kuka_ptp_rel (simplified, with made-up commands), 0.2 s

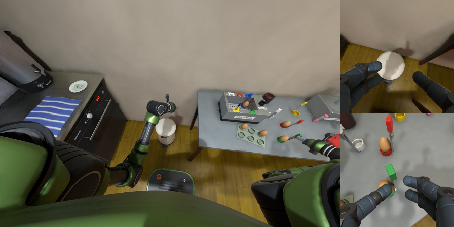R joints 71 33 68 56 -101 42, 433 -775 125, 59 -30 -75, -46 -89 0, 18, tips 0 -17 144, 12 17 145, -12 19 146. L joints -15 1 118 24 -74 106, 567 77 129, 55 10 -83, 18 -98 0, 46, tips 0 32 145, 12 -31 146, -12 -31 146. Torso joints 617. Base. Camera 101 6 808, 53 7 -85, 12 -99 0

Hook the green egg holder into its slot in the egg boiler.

R: PTP_REL {A1 -0.12, A2 6.86, A3 -12.26, A4 0.41, A5 -3.91, A6 -11.38}
R: GRIP(22.8)
R: SET_thumb({thumb_x 0.0, thumb_y -0.9, thumb_z 0.3})
L: PTP_REL {A1 0.05, A2 -0.01, A3 0.01, A4 0.05, A5 -0.01, A6 -0.04}
